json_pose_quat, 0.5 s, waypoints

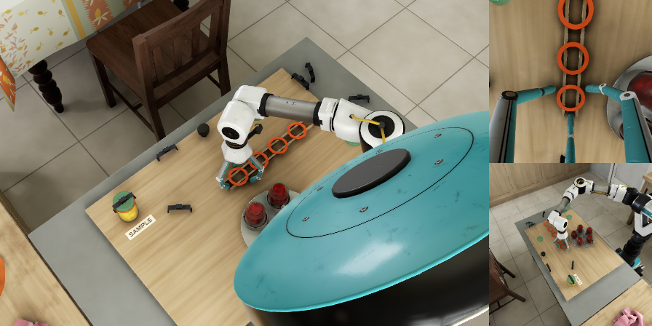R 608 -307 26, 0 0 -100, -89 46 0, 72, tips 0 -42 200, 37 21 199, -37 21 199. Base. Camera 36 170 1461, 36 -32 -88, -67 -75 0
{"arm": {"position": [0.608, -0.307, 0.026], "rotation": [0.002, 0.520, -0.854, 0.001], "gripper": 0.072, "thumb": [0.000, -0.042, 0.200], "index": [0.037, 0.021, 0.199], "middle": [-0.037, 0.021, 0.199]}, "base": [0.000, 0.000, 0.000]}

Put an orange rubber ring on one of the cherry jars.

{"arm": {"position": [0.608, -0.307, 0.029], "gripper": 0.058, "thumb": [0.000, -0.035, 0.200], "index": [0.031, 0.018, 0.200], "middle": [-0.030, 0.017, 0.199]}}
